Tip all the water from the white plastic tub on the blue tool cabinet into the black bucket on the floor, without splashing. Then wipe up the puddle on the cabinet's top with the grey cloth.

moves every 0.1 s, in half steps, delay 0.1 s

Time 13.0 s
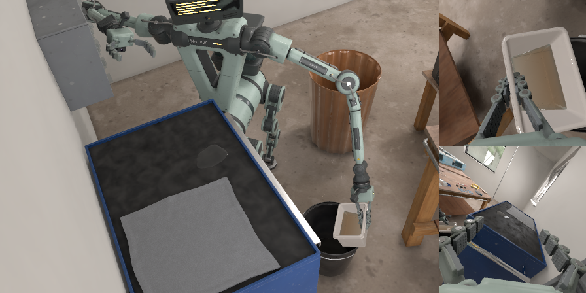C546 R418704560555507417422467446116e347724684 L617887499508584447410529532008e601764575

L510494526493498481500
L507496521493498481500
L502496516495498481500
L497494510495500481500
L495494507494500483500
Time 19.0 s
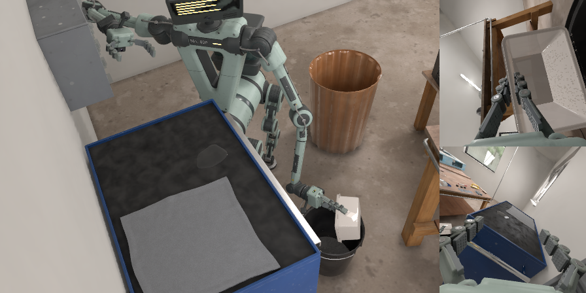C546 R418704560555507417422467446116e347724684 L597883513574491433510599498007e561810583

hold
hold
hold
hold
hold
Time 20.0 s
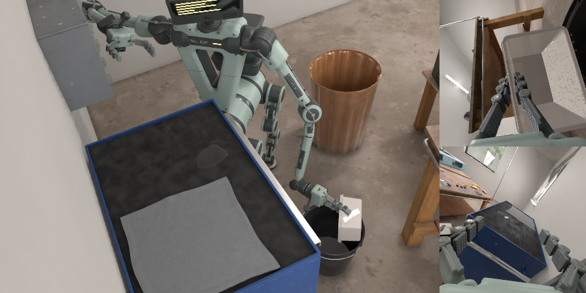C546 R418704560555507417422467446116e347724684 L602884511574506433494600501007e570805584

L551512483516504559500
L549506483517506561500
L545496484518506559500
L536496487516504555500
L528498488515504551500
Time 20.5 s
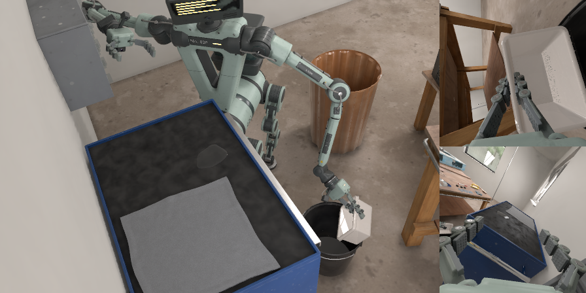C546 R418704560555507417422467446116e347724684 L614885507554552434443581517007e596781583

L524502489514504544500
L520504489514502542500
L514504486514502541500
L507504483513504538500
L492504473513504536500
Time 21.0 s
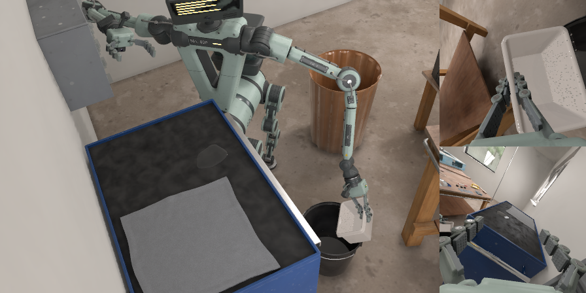C546 R418704560555507417422467446116e347724684 L619886503525577442417548528007e603764580

L481500463513502534500
L474496456510502530500
L469492451508502525500
L464486444508502525500
L463476438510504526500
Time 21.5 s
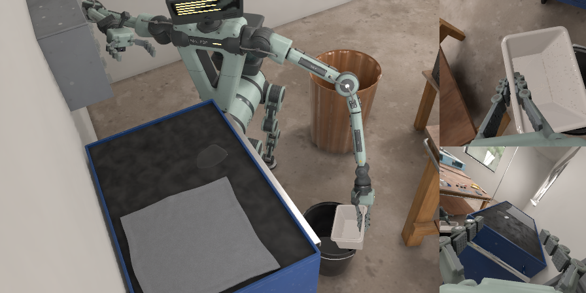C546 R418704560555507417422467446116e347724684 L613886492499587450408518533007e600763571

L466460440509506522500
L472440445506506515500
L479414450503508510500
L482394455503512507500
L484382457503514505500
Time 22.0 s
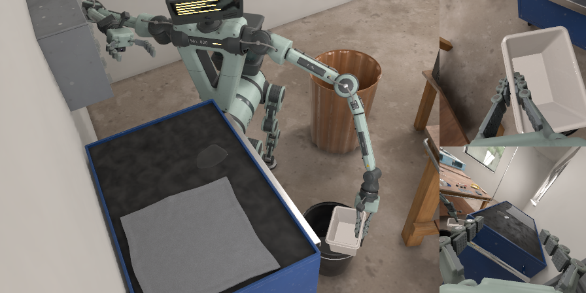C546 R418704560555507417422467446116e347724684 L605869477483588456408502540007e597757561

L482378457501512506500
L480376459501512506500
L480374461501512504500
L480374461501512504500
L479374463501512504500
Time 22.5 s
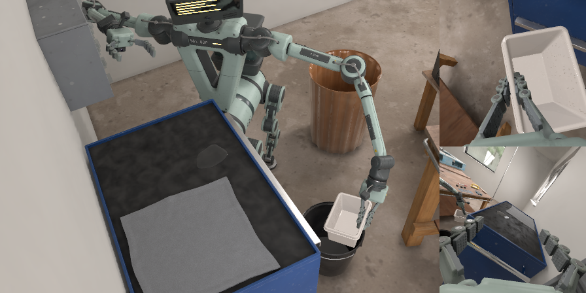C546 R418704560555507417422467446116e347724684 L600835466475589461413498550007e602741564

L475374464501512504500
L473374464501512504500
L473376466501512504500
L468376467501514504500
L466378469501512504500
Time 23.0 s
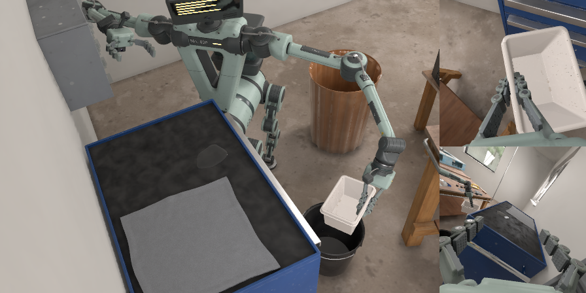C546 R418704560555507417422467446116e347724684 L593800457468588466420494560007e602737562

L462376470501512504500e474484458
L457378474502512502500e469478451
Re500502500 L451378475502512502500e461472448
L445382476502512502500
L441382477502512502500
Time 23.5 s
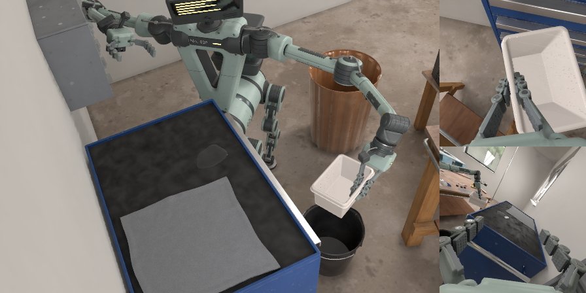C546 R418704560555507417422467446116e347724684 L581763450461588472428490569007e591730548

L432386480502512502500
L425392485502512502500
L415398488500512502500
L406404490500512502500
L400414495502510500500
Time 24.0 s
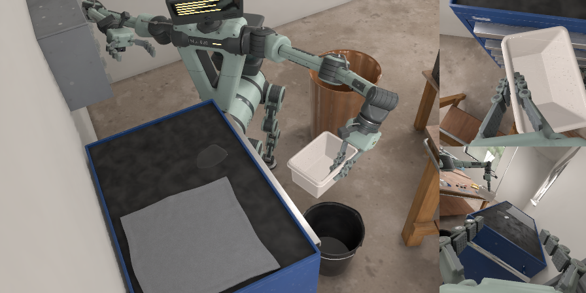C546 R418704560555507417422467446116e347724684 L563736446457587477436488576007e578720537

L391422498502510500500
L385434501500510502500
L380446505500508502500
L377458508502506502500
L373466510502506502500
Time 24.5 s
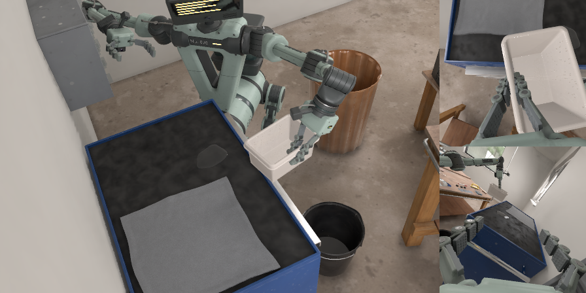C546 R418704560555507417422467446116e347724684 L532718447455588482442487581007e563709531

L371474511500506502500
L369484511
L369492511500502502500
L369498511500504502500
L369502513
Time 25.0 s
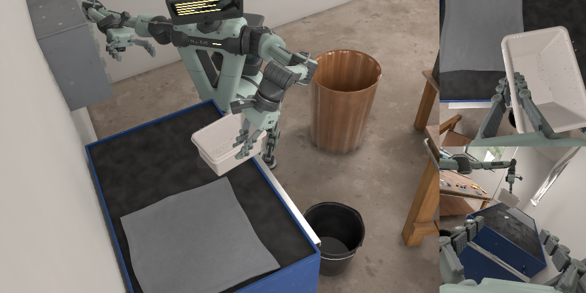C546 R418704560555507417422467446116e347724684 L496713450454587484446487583007e550707526

L369506513
L371510513500502500500
L371516511
L373518512
L377520510
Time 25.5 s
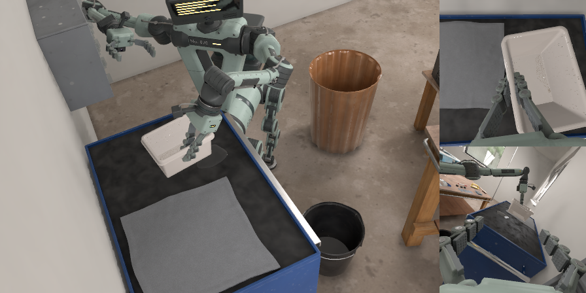C546 R418704560555507416422467446116e347724684 L460716454454588485447486584007e531706523

L392524508
L409528503
L432536492
L451544487
L472544484
